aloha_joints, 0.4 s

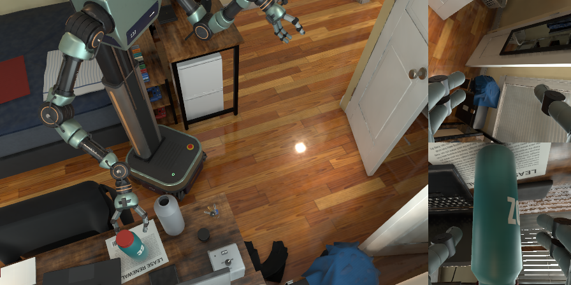R joints -23 44 83 -22 -41 4, 391 -660 145, 49 -66 -57, 80 60 0, 86, tips 0 -52 145, 12 50 147, -12 51 147. L joints 36 -1 106 0 -91 161, 687 222 510, 78 -3 -63, 59 -33 74, 79, tips 0 49 145, 12 -47 147, -12 -48 147. Torso joints 882. Camera 910 -867 1352, -28 48 -83, 90 44 -5
[0.627, -0.026, 1.845, 0.005, -1.582, 2.803, 0.63, 0.000, 0.049, 0.145, 0.012, -0.047, 0.147, -0.012, -0.048, 0.147, -0.401, 0.760, 1.452, -0.384, -0.719, 0.066, 0.68, 0.000, -0.052, 0.145, 0.012, 0.050, 0.147, -0.012, 0.051, 0.147, 0.882]

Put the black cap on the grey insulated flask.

[0.628, -0.027, 1.839, 0.003, -1.579, 2.802, 0.63, 0.000, 0.049, 0.145, 0.012, -0.048, 0.147, -0.012, -0.048, 0.147, -0.587, 0.851, 1.711, -0.370, -0.890, 0.174, 0.84, 0.000, -0.062, 0.145, 0.012, 0.061, 0.146, -0.012, 0.061, 0.146, 0.882]
